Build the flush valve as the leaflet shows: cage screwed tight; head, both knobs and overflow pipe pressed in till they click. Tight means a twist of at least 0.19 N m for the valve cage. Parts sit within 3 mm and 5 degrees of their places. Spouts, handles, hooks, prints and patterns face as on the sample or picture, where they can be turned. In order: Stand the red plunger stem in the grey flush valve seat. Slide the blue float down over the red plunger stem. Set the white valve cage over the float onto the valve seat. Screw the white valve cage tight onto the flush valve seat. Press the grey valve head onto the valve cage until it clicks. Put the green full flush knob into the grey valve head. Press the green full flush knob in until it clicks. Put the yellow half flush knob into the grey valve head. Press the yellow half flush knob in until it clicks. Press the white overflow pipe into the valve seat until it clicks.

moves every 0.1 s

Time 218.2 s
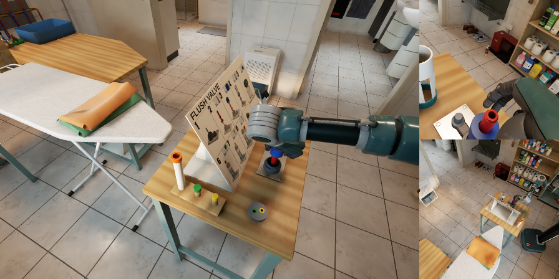C545 R556616359498593537600500506055t515511625i524581626m507582626r490541561l478539556e598554298 E497545

R499478499t500489500i499511500m500511500r500498503
R500465499500499500500t500488499i500511499m500511499r500499503l501500502
R500457500500496500500r500500502l500500502
R501461502498485499500
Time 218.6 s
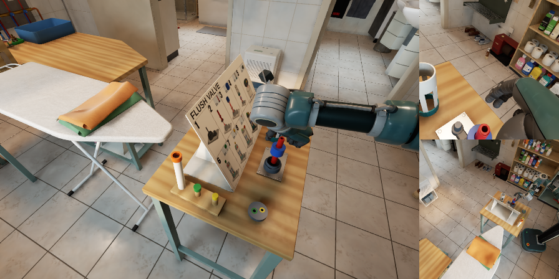C545 R556604359497593537600500508076t515502624i524592625m507592625r490539564l479539558e600547296 E497545

R502471506495473499500t500499500i500501500r500501501l500500502e518487479
R504484513494468498500r500501501e519492478
R505495519494467497500e515498482
R506500525495467497500
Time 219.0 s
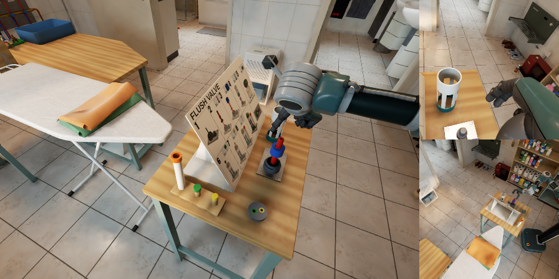C545 R557594365485596525586500551079t515500624i524594625m507594625r490540566l479539560e606544288 E497545

R506501527496467497500
R506501527496466496500
R507502528496466495500
R506502528497467495500
